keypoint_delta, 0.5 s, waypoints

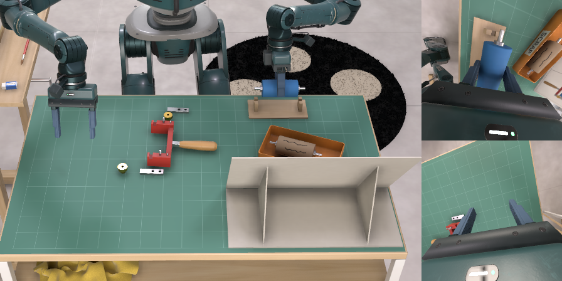R -314 1182 1262, 0 93 -37, -100 1 4, 74. L 216 1264 1542, 5 96 -27, 2 -27 -96, 49. Base. Camera 1344, 1 69 72, 100 -2 0

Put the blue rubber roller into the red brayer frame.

R500500500 L457479474472505516505497494 B500500500
